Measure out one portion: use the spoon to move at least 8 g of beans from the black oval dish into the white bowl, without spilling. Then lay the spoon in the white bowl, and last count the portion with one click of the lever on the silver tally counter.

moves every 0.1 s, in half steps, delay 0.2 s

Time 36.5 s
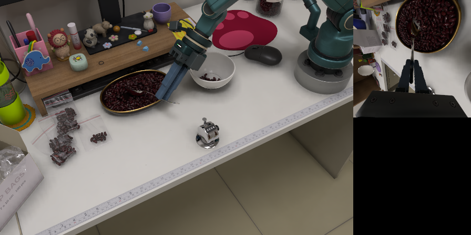C549 R488652399448575460565565539010

R516506511527490480500
R514504510532488477500
R511506509535488473500
R509504509538488475500
R507504508539488478500
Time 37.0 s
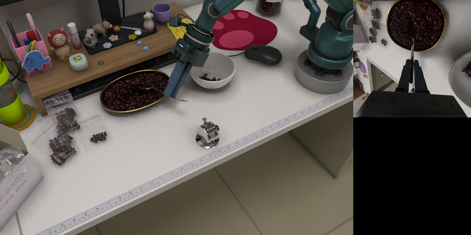C549 R493653402461588473569547555010

R507504508540488480500
R509506508540488482500
R509506508540490482500
R508500506540490489500
R510496505540492493500
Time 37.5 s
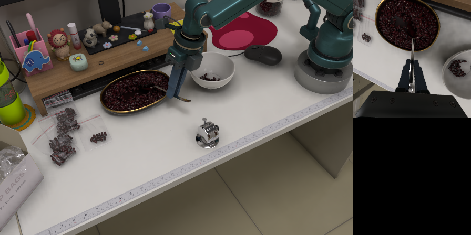C549 R495654404479598499568516571010

R514490510535494499500
R520488516530496503500
R527492525520496504500
R533498529
R530508526503500501500
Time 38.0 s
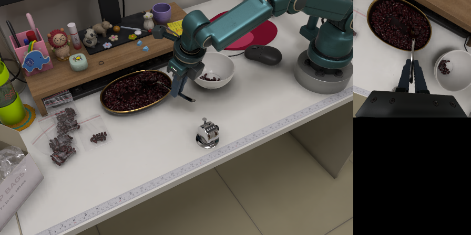C549 R498653406482595525565493575010

R521514518499502503500
R506518506496502501500
R492518496494500502500
R481512487496500499500
R472508480495500497500
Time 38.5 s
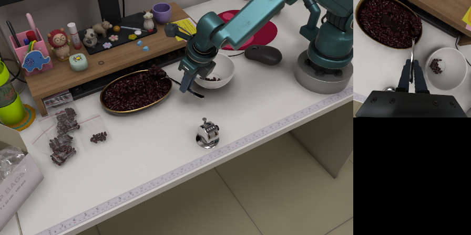C549 R502655410480594526565493575010

R464502474
R461500471
R466496473
R471492476
R480486484503498503500
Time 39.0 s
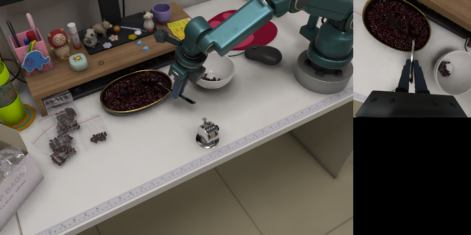C549 R495656405481595523565494575010

R490478489506498506500
R503474495509498508500
R518474503506498506500
R530478507506496504500
R540480512503494503500
